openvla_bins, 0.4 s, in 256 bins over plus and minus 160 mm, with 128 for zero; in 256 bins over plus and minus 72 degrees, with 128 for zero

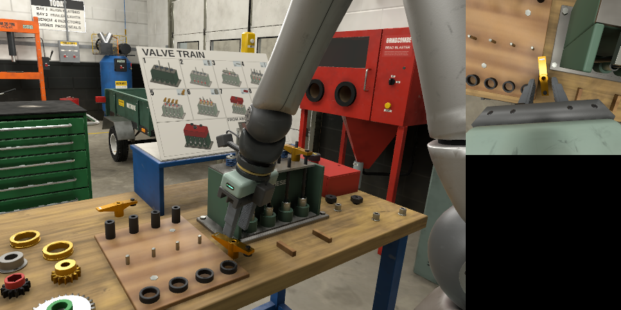R 7 137 669, -23 88 41, 66 -17 73, 33. Base. Camera 366, 4 -97 -26

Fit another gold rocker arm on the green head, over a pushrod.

125 151 137 128 128 128 77 128 128 128
